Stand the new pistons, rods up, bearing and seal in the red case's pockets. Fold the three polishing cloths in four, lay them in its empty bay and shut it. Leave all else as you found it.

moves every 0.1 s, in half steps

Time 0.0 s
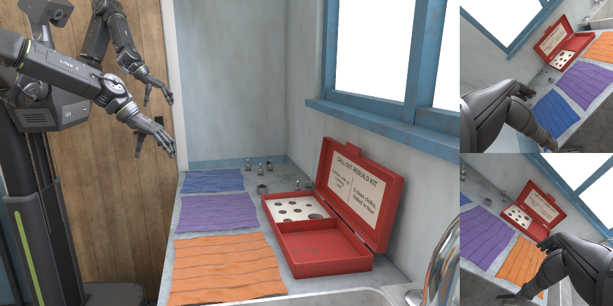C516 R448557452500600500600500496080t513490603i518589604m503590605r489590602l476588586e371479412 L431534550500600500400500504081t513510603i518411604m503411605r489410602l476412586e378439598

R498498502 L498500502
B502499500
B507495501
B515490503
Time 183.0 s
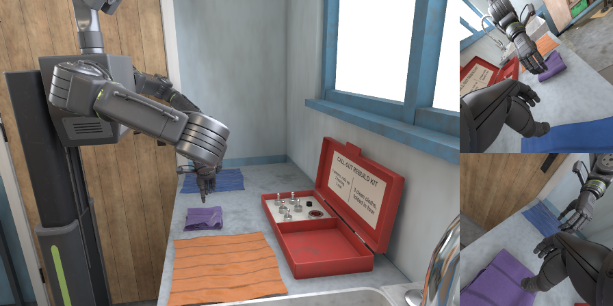C516 R474610497500600500494500600049t513508605i518571605m503570606r489571602l477572592e485537405 L477602540500600500465500594040t512487604i518435605m503435605r489434602l477432592e422521603

R498504506500500498500
R498500500
hold
hold
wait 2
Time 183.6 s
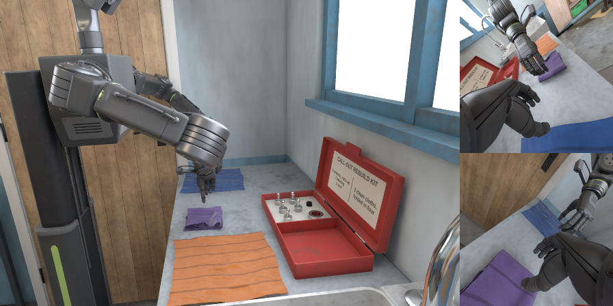C516 R474610498500600500494500600049t513508605i518571605m503570606r489571602l477572592e485538406 L477602540500600500465500594040t512487604i518435605m503435605r489434602l477432592e422521603

R498508496498500500500
R496518494496500500500
R496530492492500500500
R495536490490500499500
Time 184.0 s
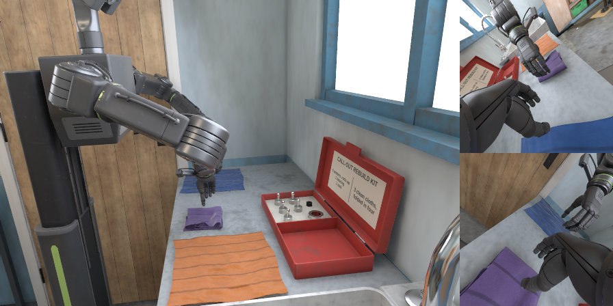C516 R474614497500600497494503600049t513508605i518571605m503570606r489571602l477572592e485539407 L477602540500600500465500594040t512487604i518435605m503435605r489434602l477432592e422521603

R495538490490500499500
R496534492492500498500
R496530494494500500500
R496524494
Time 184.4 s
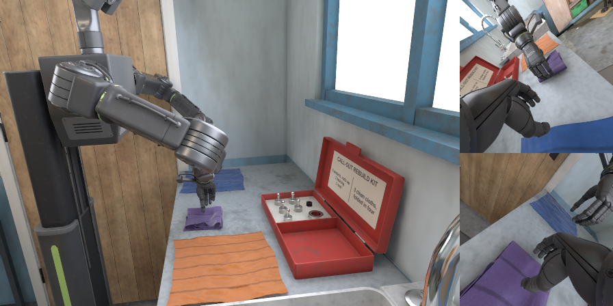C516 R473620496500600492494508599049t513508605i518571605m503570606r489571602l477572592e485542409 L477602540500600500465500594040t512487604i518435605m503435605r489434602l477432592e422521603

R498520496
R498518498
R498518498
R498516498
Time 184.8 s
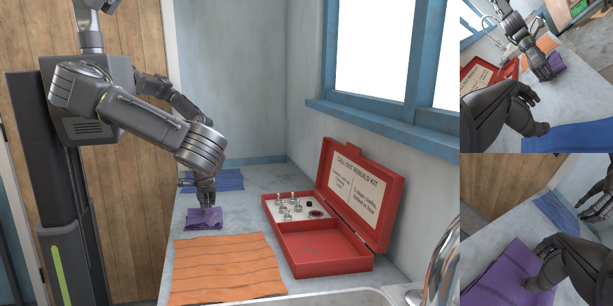C516 R473623496500600491494509599049t513508605i518571605m503570606r489571602l477572592e484543410 L477602540500600500465500594040t512487604i518435605m503435605r489434602l477432592e422521603

R498510498e502500508
hold
Rm500501500
hold
hold
